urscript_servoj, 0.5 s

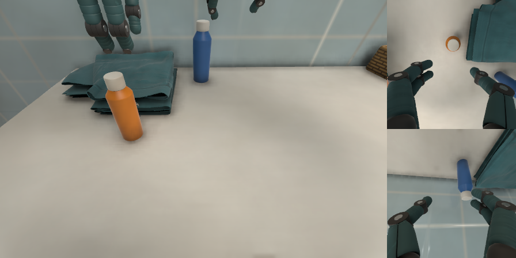R joints 79 43 -59 92 50 -73 -36, 633 -89 206, 63 11 -77, -19 98 -2, 75, tips 0 -47 146, 12 46 146, -12 46 147. L joints 86 44 -61 99 -91 100 72, 446 91 199, 0 1 -100, 100 1 0, 72, tips 0 45 146, 12 -44 147, -12 -44 146. Torso joints 485. Base. Head 0 42. Camera 192 0 248, 74 0 -67, 0 -100 0
servoj([1.3872, 0.7545, -1.0349, 1.5975, 0.8688, -1.2752, -0.6349]) # right
rq_move(103) # right
set_thumb([0.000, -0.047, 0.146]) # right
set_index([0.012, 0.046, 0.146]) # right
set_middle([-0.012, 0.046, 0.147]) # right
servoj([1.5067, 0.7751, -1.0679, 1.7252, -1.5839, 1.7367, 1.2632]) # left
rq_move(110) # left
set_thumb([0.000, 0.045, 0.146]) # left
set_index([0.012, -0.044, 0.147]) # left
set_middle([-0.012, -0.044, 0.146]) # left
set_torso([0.485])
set_base([0.000, 0.000, 0.0000])
set_head([0.0004, 0.7347])

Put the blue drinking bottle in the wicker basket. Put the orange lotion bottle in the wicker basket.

servoj([1.3861, 0.7563, -1.0342, 1.5983, 0.8695, -1.2740, -0.6356]) # right
rq_move(102) # right
set_middle([-0.012, 0.045, 0.147]) # right
servoj([1.5079, 0.7729, -1.0686, 1.7237, -1.5842, 1.7373, 1.2641]) # left
rq_move(109) # left
set_index([0.012, -0.043, 0.147]) # left
set_base([0.000, 0.034, -0.0014])
